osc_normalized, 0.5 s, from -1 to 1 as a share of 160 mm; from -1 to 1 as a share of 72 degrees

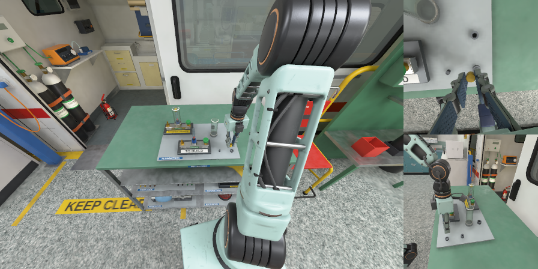R 432 -143 78, 0 0 -100, 0 -100 0, 18. Camera -1 117 630, 69 -15 -71, -22 -98 0

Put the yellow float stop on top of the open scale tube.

[0.168, 0.484, 0.458, 0.001, 0.004, 0.000, 0.81]
